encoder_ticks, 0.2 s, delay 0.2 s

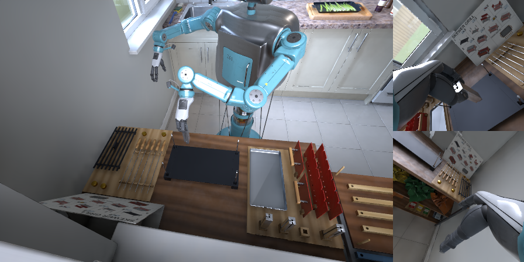R joints -21 66 27 121 75 -63 -8, 386 -403 217, 0 0 -100, 90 43 0, 96, tips 15 -12 123, 21 106 124, 4 106 125. L joints 73 10 -59 82 23 -113 84, 580 111 284, 0 1 -100, -77 -64 0, 19, tips 16 -30 124, 24 -63 125, 6 -63 125. Torso joints 349. Base. Camera 869 610 921, -37 -53 -76, -76 65 -8
1810,2797,2353,3422,2902,1332,1960,96,15,-12,123,21,106,124,4,106,125,2883,2167,1380,2983,2307,757,3006,19,16,-30,124,24,-63,125,6,-63,125,349,0,0,2048

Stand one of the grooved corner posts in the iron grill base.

1809,2796,2352,3422,2902,1334,1959,96,15,-12,123,21,106,124,4,106,125,2990,1998,1259,2730,2389,852,3077,4,17,-47,119,22,-55,123,6,-54,121,350,0,0,2048
